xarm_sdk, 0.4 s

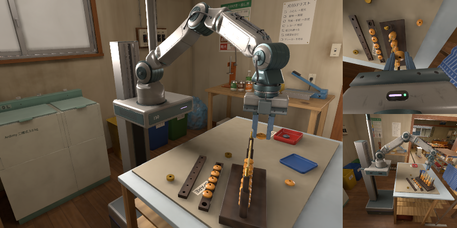R 684 -88 217, 0 0 -100, 94 35 0, 27. Base. Camera 901 -669 489, -68 66 -33, 70 71 -4
arm.set_servo_cartesian([683.6, -87.6, 216.9, 179.9, 0.0, 110.8])
arm.set_gripper_position(208)
base.move(0.0, 0.0, 0.0)

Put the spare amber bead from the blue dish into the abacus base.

arm.set_servo_cartesian([673.2, -134.4, 208.8, 180.1, 0.0, 112.2])
arm.set_gripper_position(88)
